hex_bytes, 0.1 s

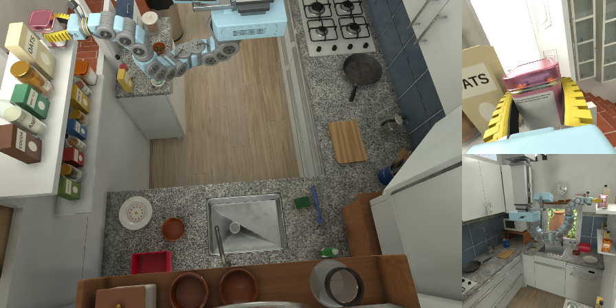R -703 825 814, -100 0 -2, -2 0 100, 71. Base. Camera 1806, -2 94 35, 100 2 0

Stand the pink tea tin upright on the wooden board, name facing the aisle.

8017F86CD800800800575800800800
